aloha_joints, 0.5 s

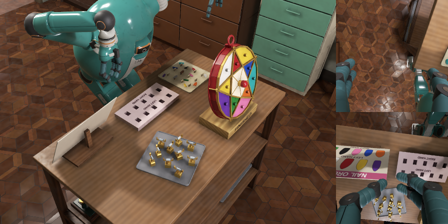R joints 87 141 -39 116 -49 101 104, 287 -447 270, 0 0 -100, 0 100 0, 16, tips 0 -17 145, 12 16 147, -12 16 147. L joints 114 115 -60 122 -62 103 -51, 362 378 211, 1 0 -100, 0 -100 0, 126, tips 0 75 145, 12 -74 147, -12 -74 147. Torso joints 363. Base. Camera 990 -1281 1090, -35 64 -68, 87 49 2
[1.995, 2.000, -1.042, 2.122, -1.084, 1.797, -0.883, 1.00, 0.000, 0.075, 0.145, 0.012, -0.074, 0.147, -0.012, -0.074, 0.147, 1.518, 2.457, -0.682, 2.017, -0.851, 1.760, 1.815, 0.13, 0.000, -0.017, 0.145, 0.012, 0.016, 0.147, -0.012, 0.016, 0.147, 0.363, 0.000, 0.000, 0.000]

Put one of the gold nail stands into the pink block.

[1.994, 2.004, -1.043, 2.123, -1.083, 1.796, -0.887, 1.00, 0.000, 0.075, 0.145, 0.012, -0.074, 0.147, -0.012, -0.074, 0.147, 1.519, 2.459, -0.679, 2.019, -0.849, 1.760, 1.817, 0.13, 0.000, -0.018, 0.145, 0.012, 0.016, 0.147, -0.012, 0.016, 0.147, 0.363, 0.008, -0.067, -0.009]
